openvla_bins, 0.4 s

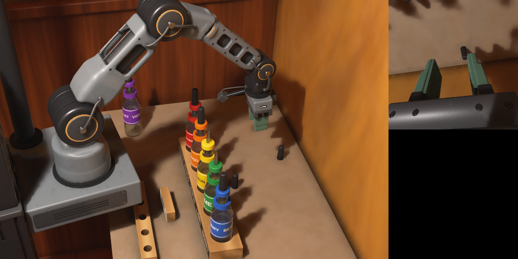R 183 -25 1623, 6 77 64, -19 -62 76, 42. Base. Camera 1178, 0 -78 -63

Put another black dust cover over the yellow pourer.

178 151 174 129 131 125 113 128 128 128
